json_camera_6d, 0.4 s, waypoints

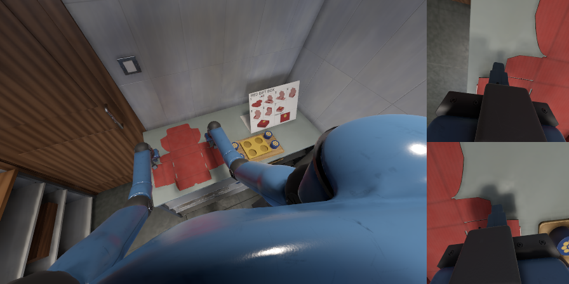R -14 -7 1026, -8 34 94, 93 -31 20, 0. L -386 116 949, -8 35 93, 93 -31 20, 0. Base. Camera 897, 0 -54 -84
{"right": {"position": [-0.014, -0.007, 1.026], "rotation": [-0.357, -0.887, 0.294, 0.930, -0.309, 0.197], "gripper": 0.000}, "left": {"position": [-0.386, 0.116, 0.949], "rotation": [-0.357, -0.884, 0.301, 0.930, -0.309, 0.197], "gripper": 0.000}, "base": [0.000, 0.000, 0.000]}

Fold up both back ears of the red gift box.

{"right": {"position": [-0.015, 0.000, 1.035], "rotation": [-0.349, -0.889, 0.296, 0.934, -0.302, 0.193], "gripper": 0.000}, "left": {"position": [-0.386, 0.121, 0.958], "rotation": [-0.357, -0.884, 0.301, 0.930, -0.309, 0.197], "gripper": 0.000}, "base": [0.000, 0.000, 0.000]}
